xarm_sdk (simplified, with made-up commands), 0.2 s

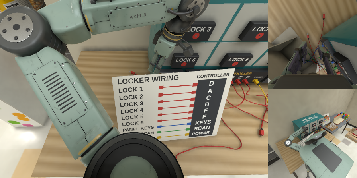R 609 -94 212, 13 15 -98, 84 -54 3, 36. Base. Head 0 53. Camera 230 0 562, 60 0 -80, 0 -100 0
arm.set_servo_cartesian([609.1, -94.1, 212.3, 178.2, -11.6, 57.9])
arm.set_gripper_position(255)
base.move(0.0, 0.0, 0.0)
head.move(-0.1, 53.2)

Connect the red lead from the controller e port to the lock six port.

arm.set_servo_cartesian([608.1, -80.1, 157.3, 179.3, -12.7, 66.7])
base.move(0.0, -0.1, 0.0)
